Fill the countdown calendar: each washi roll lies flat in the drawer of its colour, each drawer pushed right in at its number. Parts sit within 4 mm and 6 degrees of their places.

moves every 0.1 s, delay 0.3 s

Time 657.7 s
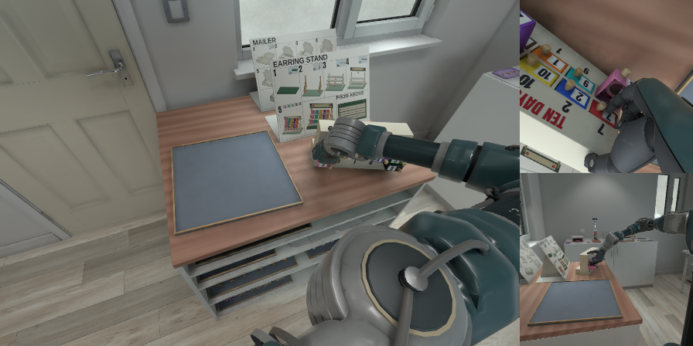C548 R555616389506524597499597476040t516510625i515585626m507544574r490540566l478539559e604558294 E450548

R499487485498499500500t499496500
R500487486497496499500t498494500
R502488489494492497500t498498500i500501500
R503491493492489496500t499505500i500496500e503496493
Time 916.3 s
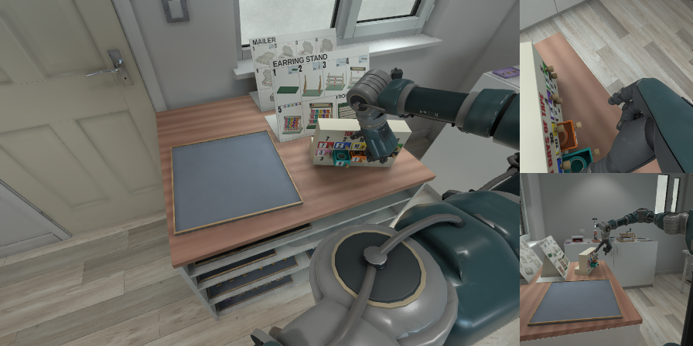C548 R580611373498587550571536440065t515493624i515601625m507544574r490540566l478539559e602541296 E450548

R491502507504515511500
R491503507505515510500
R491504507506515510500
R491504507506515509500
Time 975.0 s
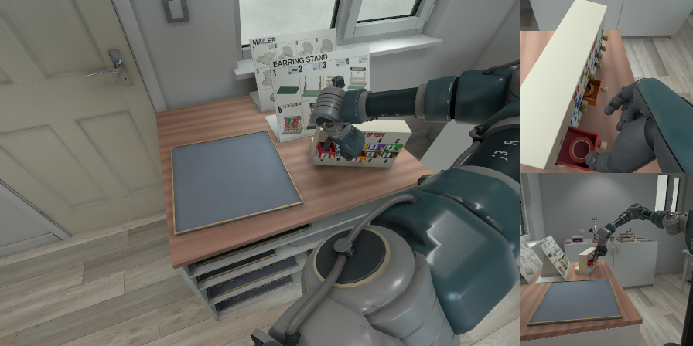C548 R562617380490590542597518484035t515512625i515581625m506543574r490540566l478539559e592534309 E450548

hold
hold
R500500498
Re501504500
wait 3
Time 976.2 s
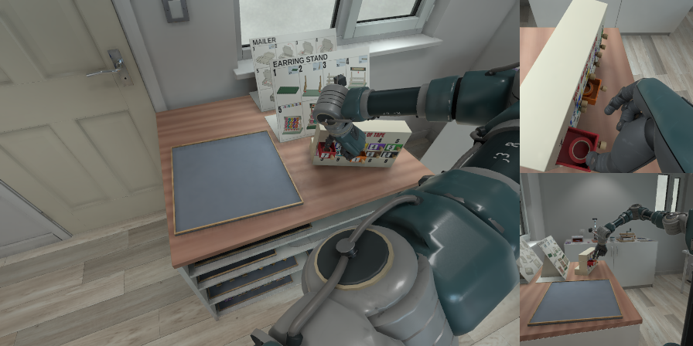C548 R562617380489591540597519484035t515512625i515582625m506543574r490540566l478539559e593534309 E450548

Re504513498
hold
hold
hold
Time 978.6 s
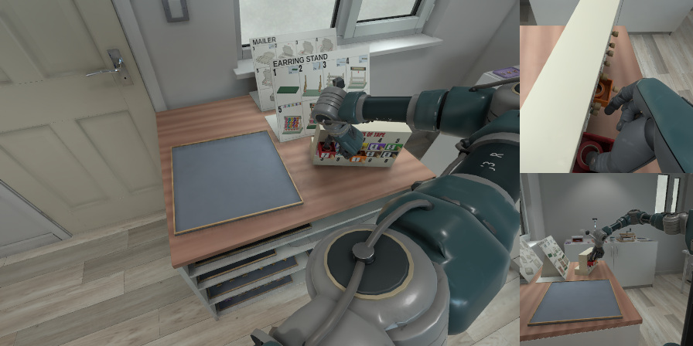C548 R563620385489591540597519483035t515512625i515582625m506543574r490540566l478539559e593543311 E450548

R493488495498511503500
R496492497499507502500
R499496498
hold
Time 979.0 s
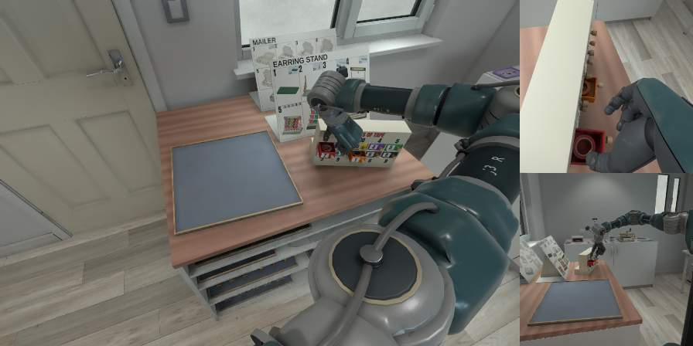C548 R560613382492591540591523466035t515512625i515582625m506543574r490540566l478539559e593545311 E450548

hold
hold
R499498499500503501500t500495500i500504500
R499496499499506502500t500492500i500507500
R498493500499510503500
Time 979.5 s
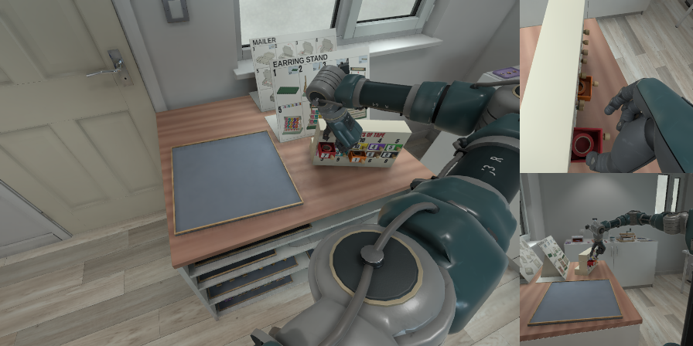C548 R559612382492592539589524462035t515512625i515582625m506543574r490540566l478539559e593545312 E450548

R498491500498514505500
R498489501498517506500
R498488501498517506500
R498489501499517506500
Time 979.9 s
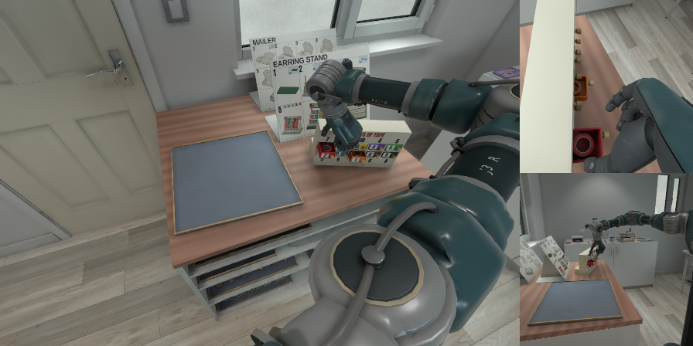C548 R559610382493592539584526452046t515505625i515588625m506543574r490540566l478539559e592546313 E450548

R497490501500517506500
R497491501500517507500
R497492501500517507500
R497496502501517506500
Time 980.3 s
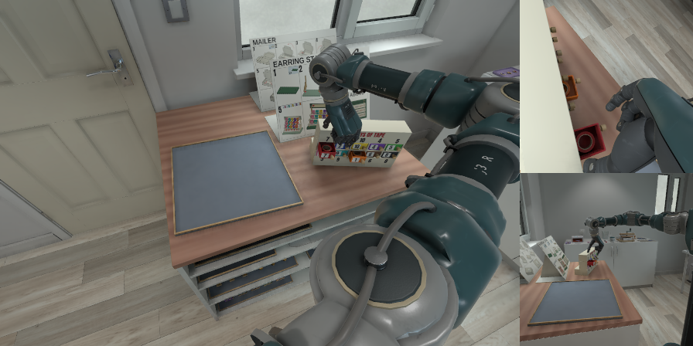C548 R558606383495592538566532432047t515504625i515588625m506543574r490540566l478539559e590547315 E450548

R496499503501517506500
R495503503501517506500
R496506502502517506500
R497508501503517506500
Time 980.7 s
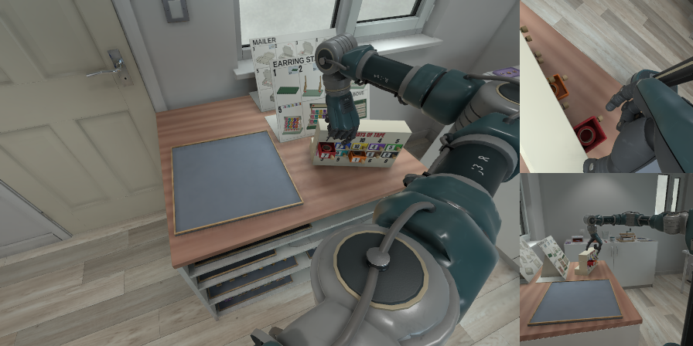C548 R557603384496592540544537419047t515504625i515588625m506543574r490540566l478539559e589548317 E450548

R498508500503517506500e503504497
R498509499503517506500
R498508500503516505500
R499507499502512504500
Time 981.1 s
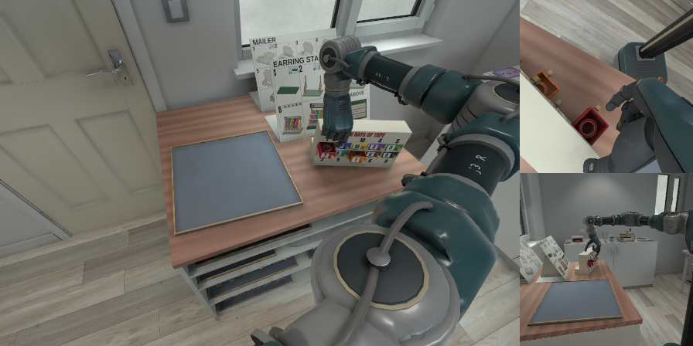C548 R556606386499590543519543412047t515504625i515588625m506543574r490540566l478539559e588548317 E450548

R499504499502507503500
R499501498501503501500
hold
R500500499
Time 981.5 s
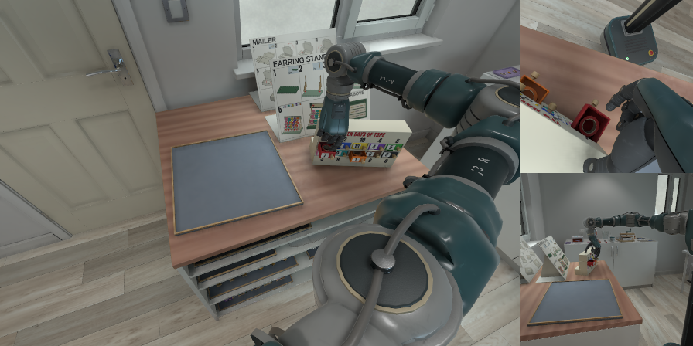C548 R555609386502589546498546411047t515504625i515588625m506543574r490540566l478539559e590549316 E450548

hold
hold
R500503499502500500500
R500507499504500500500
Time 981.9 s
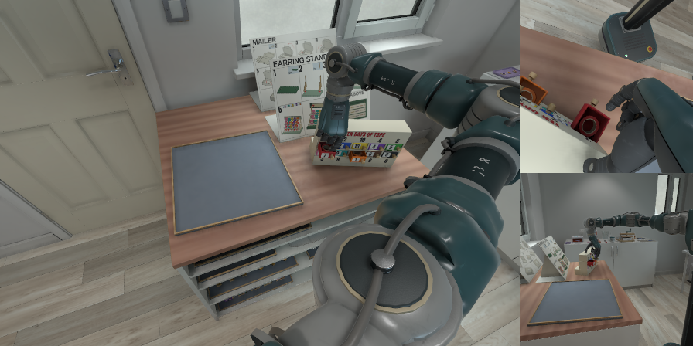C548 R555610386503588547497547412047t515504625i515588625m506543574r490540566l478539559e590549315 E450548

R500510498506500500500
R500512497508500500500
R499513496510500500500t500502500
R500515497510500499500
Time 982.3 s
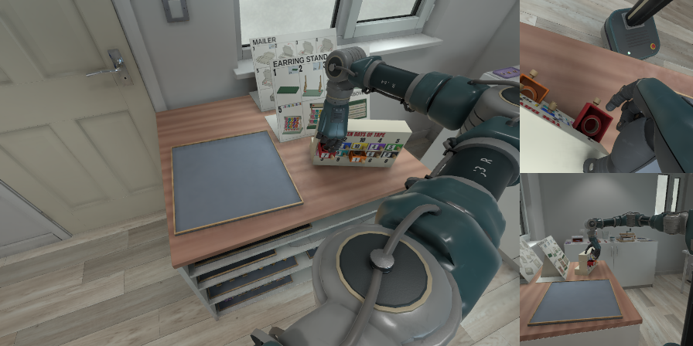C548 R555612386503587550497550413047t515504625i515588625m506543574r490540566l478539559e591548315 E450548

R500515498508500499500t500508500
R500513499505500499500t500511501
R500509500504500500500t501514501
R500505501503499500500t501516501
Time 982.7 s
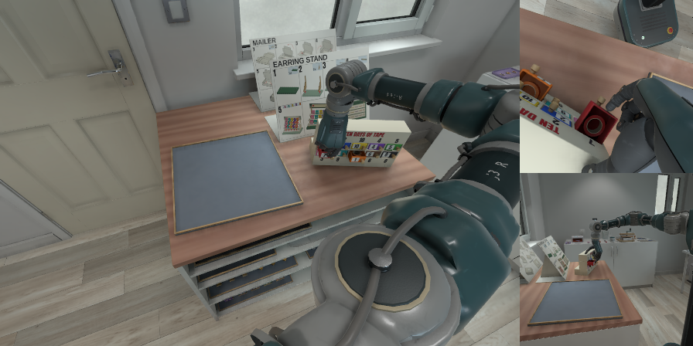C548 R555615387503578563497563423055t515496624i515588625m506543574r490540566l478539559e594547311 E450548

R500502502502499500500t501518500
R499501502501500499500t501519500
R499501502501500499500t501519500
R499501501502500499500t502518500i500495501
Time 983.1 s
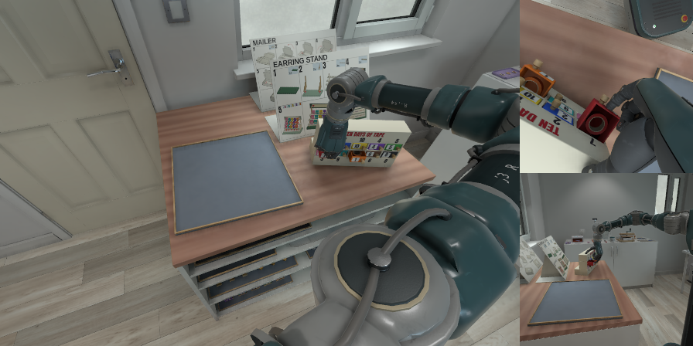C548 R555616387503571570497570429055t514497624i515591625m506543574r490540566l478539559e596546308 E450548

Rt501518500i500493502
Rt501518500i500491502
Ri501490502
Ri501489501
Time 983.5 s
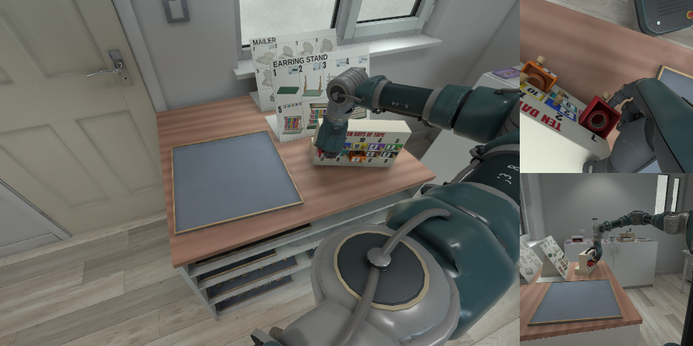C548 R555615388503569572498572431052t515502624i515595624m506543574r490540566l478539559e597545307 E450548

Rt501518500i501488501
Ri501488500
Rt501518500
Rt501518500i501491500
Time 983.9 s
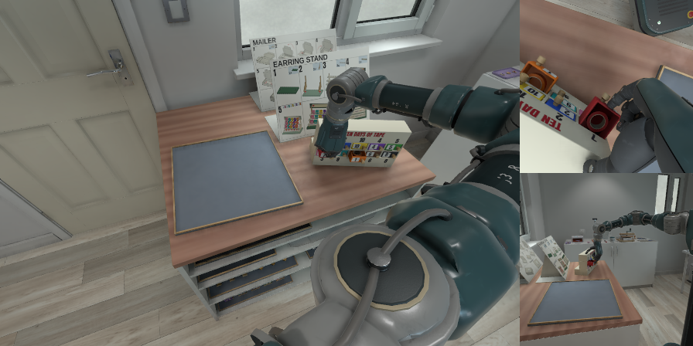C548 R555615388503569572498572431050t515503624i515592625m506543574r490540566l478539559e597545307 E450548

Rt501519500
hold
R500503501500500500500
R500504501502500500500
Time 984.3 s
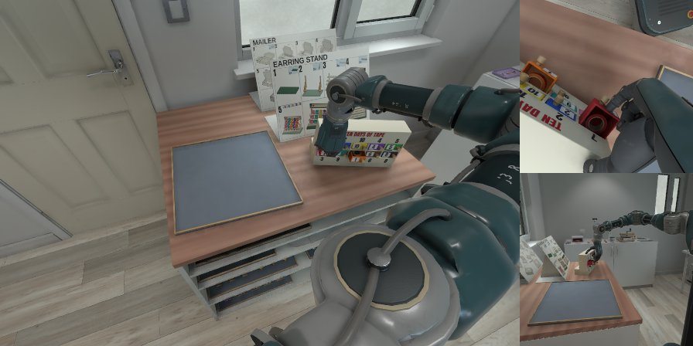C548 R555615388503569572498572431047t515503624i515588625m506543574r490540566l478539559e597545307 E450548

R500505501503500500500t501519500i500494501
R499505501503500500500
R499505501503500499500i501495501
Rt502519499
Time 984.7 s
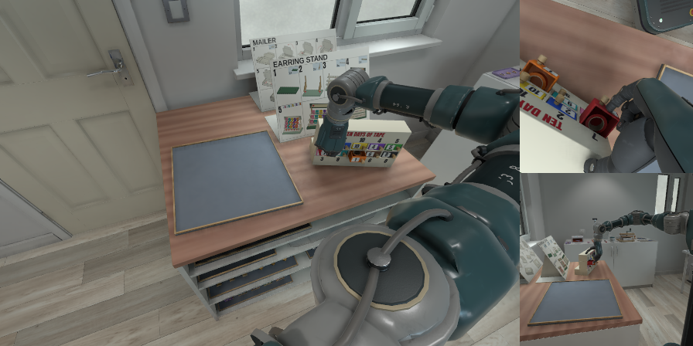C548 R556615388503567574497574433046t514504624i515588625m506543574r490540566l478539559e597545306 E450548

hold
R500504501
hold
R500504501500500500500
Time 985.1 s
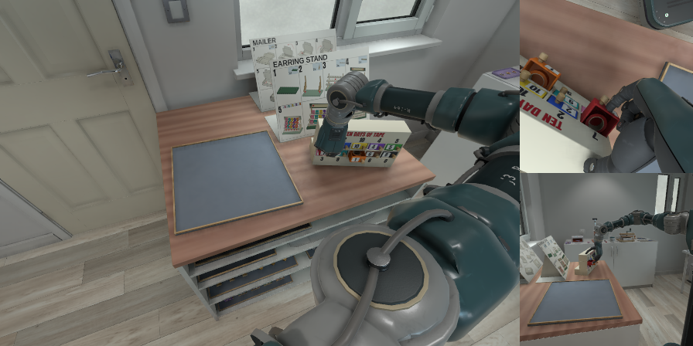C548 R555615388503565576498576435046t515505624i515588626m506543574r490540566l478539559e598545306 E450548

R500505501501500500500i500495500
R500505501502500500500t502518499
R500505501503500499500
R500505501503500499500
Rt502517499
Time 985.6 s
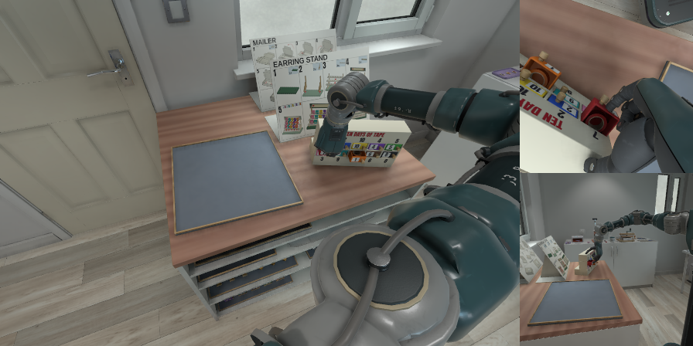C548 R555615389503563577497577437046t515505624i515588626m506543574r490540566l478539559e598545305 E450548

hold
hold
R500501501493500500500
R500497502487500500500t503515500i501497500
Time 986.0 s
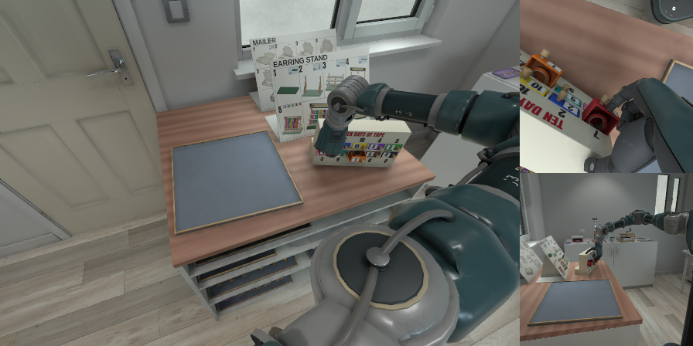C548 R556616389503561580498580439045t515506624i515588625m506543574r490540566l478539559e598544305 E450548

R500493502484500500500t504513500i501499500
R500490502484500501500
R499489501484501501500t505508500i500503500
R499488500487501500500t504504501i499504500
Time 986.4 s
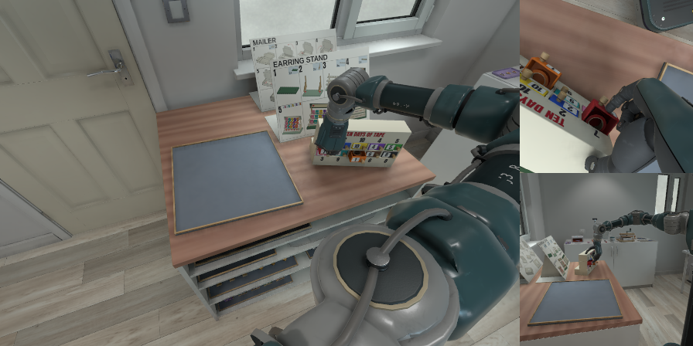C548 R556614389503569573498573431042t515508624i515586625m506543574r490540566l478539559e597545307 E450548

R499492498492500500500t502499501
R499496498t499493501
R499498498t497489500i500501500
Rt497490499
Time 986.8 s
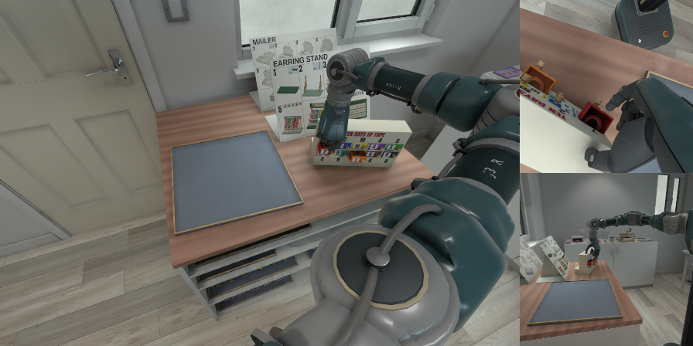C548 R556610388503582558497558418036t519516625i515590625m506543574r490540566l478539559e593547312 E450548

Rt497500499i500498500
Rt499502499i500496500
Rt499504500i500495500
R500499498499500500500t500504500i500495500
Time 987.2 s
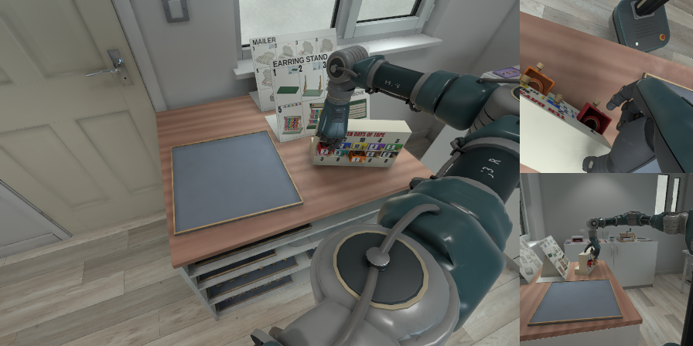C548 R555610388503582557497557418047t516505625i515591625m506543574r490540566l478539559e592547313 E450548

Rt500504500i500495500
hold
Rt501513499i501487499m500500498r500500498l501500499
Rt500501500i500497500m500501500r499500500l501500500
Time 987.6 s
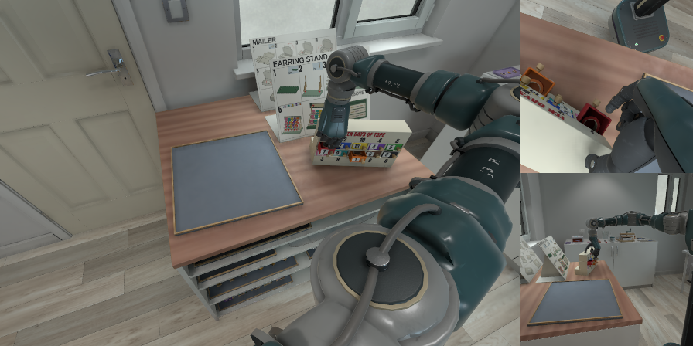C548 R555610388503583556497556417039t515510624i515585625m506543574r490540566l478539559e592547313 E450548

R500500498t500503500i500496500
Rt500498500i500501500m500500501
R499499498t500497500i500504500
Rt500494500i500507500
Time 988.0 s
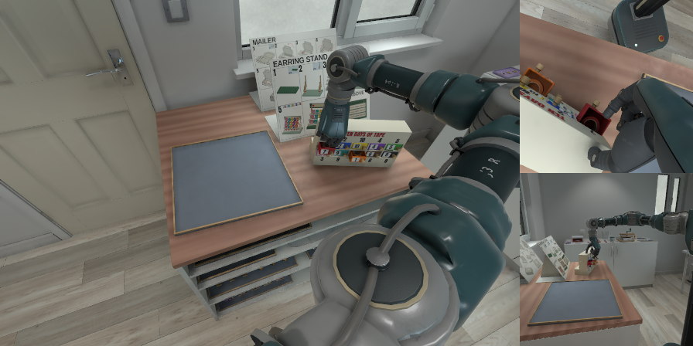C548 R555610388503583556497556417029t515516624i515577625m506544573r490540565l479539559e592547313 E450548

hold
hold
hold
R500503498501500500500e501503499
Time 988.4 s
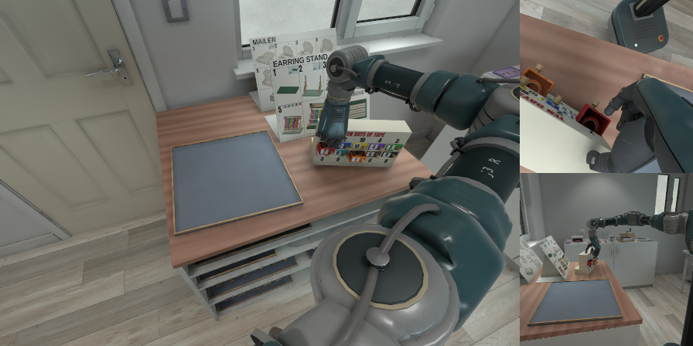C548 R555610388503583556497556417035t515512624i515582625m506543574r490540566l479539559e592547313 E450548

R500508498503500500500e502503498
R500511497507500500500
R500512496510500499500
R500514496511500499500
R500516497510500500500
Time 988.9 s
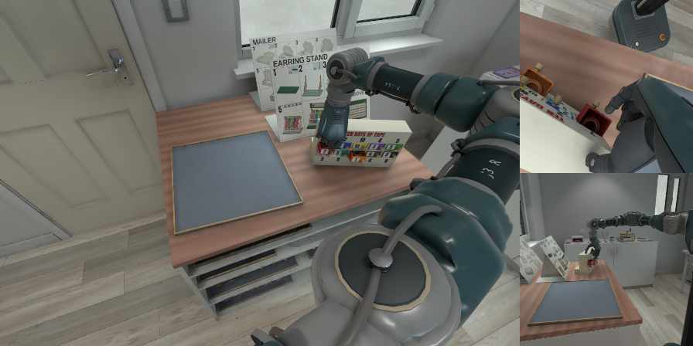C548 R555611388503582557497557418038t515511624i515583625m506543574r490540566l479539559e592547312 E450548

R500515498508500500500t500508501
R500514499505500499500t500511501
R500509501504500499500t501515500
R499504502503499500500t501519500
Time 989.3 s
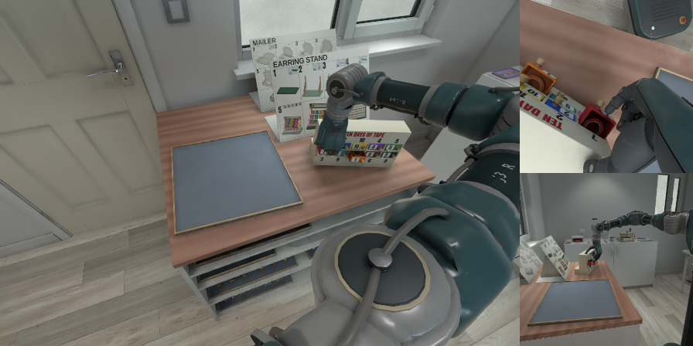C548 R555615388503571570497570429046t515502624i515583625m506543574r490540566l479539559e596546308 E450548

R499502503502500500500t502522500
R499501502501500499500t502522500
R499501502502500499500t502522500
R499502501502500500500t502523499
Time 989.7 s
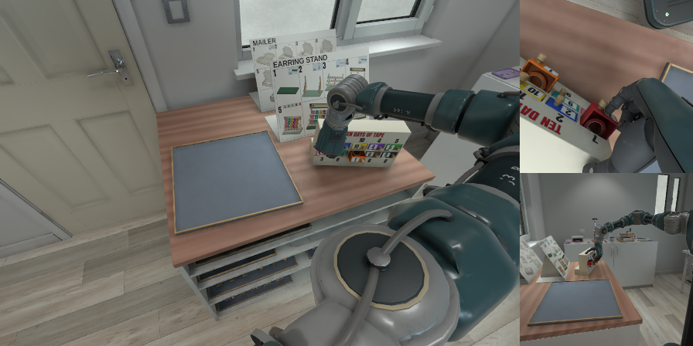C548 R556617388503564577497577436049t514500624i515583625m506543574r490540566l479539559e598545305 E450548

R500503501501500500500t501522499i500495501
Rt501522499
R499503500t502523498i500492500
Rt502523498
